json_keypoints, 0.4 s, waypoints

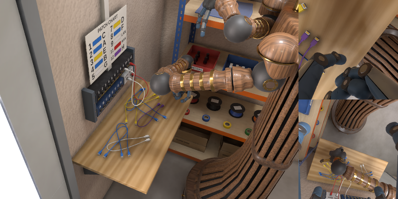R 355 -166 592, -19 15 -97, 43 90 5, 195, tips 0 -110 179, 109 0 179, 0 109 179, -109 0 179. L 472 -120 88, 1 4 -100, -32 -95 -4, 0, tips 0 -21 148, 20 1 179, 0 24 105, -20 0 178. Base. Camera 266 1226 1254, 22 -72 -66, -94 -34 5
{"right": {"points": [378.8, -184.0, 708.4, 308.7, -263.0, 586.6, 402.2, -69.2, 597.5], "thumb": [0.0, -109.7, 178.9], "index": [109.4, 0.0, 179.0], "middle": [0.0, 109.5, 179.0], "ring": [-109.4, 0.0, 179.0]}, "left": {"points": [471.0, -125.4, 207.8, 469.0, -129.6, 87.5, 475.3, -110.7, 88.4], "thumb": [0.0, -20.9, 148.1], "index": [19.6, 0.5, 179.2], "middle": [0.0, 23.9, 104.7], "ring": [-19.7, 0.1, 178.4]}, "base": [0.0, 0.0, 0.000]}

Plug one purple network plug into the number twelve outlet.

{"right": {"thumb": [0.0, -109.6, 178.9], "middle": [0.0, 109.4, 179.0]}, "left": {"points": [510.0, -126.8, 200.0, 508.1, -132.0, 79.7, 514.7, -113.1, 80.5], "thumb": [0.0, -25.8, 140.3], "index": [19.8, 0.4, 178.7], "middle": [0.0, 24.9, 110.4], "ring": [-20.6, 0.1, 178.7]}, "base": [0.0, 0.1, 0.001]}
